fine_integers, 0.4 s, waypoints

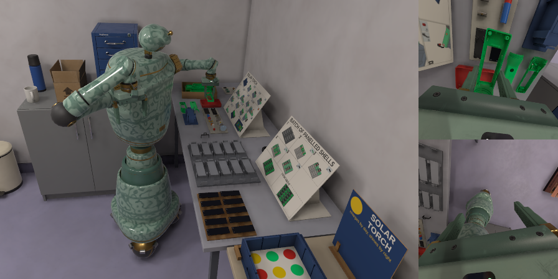R 238 -363 317, 1 1 -100, -43 -90 -1, 110. L 223 479 114, -1 -1 -100, -85 -53 1, 41. Base. Camera 965 -1279 895, -33 80 -51, 91 41 6
23756,-36347,31690,-30559,6903,-196,11000,22270,47934,11354,27397,-15114,-70,4101,0,0,0

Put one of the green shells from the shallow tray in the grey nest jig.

23733,-36285,31694,-30592,6801,-159,11000,30595,39433,11486,20856,-23451,86,3405,-1,-5,0
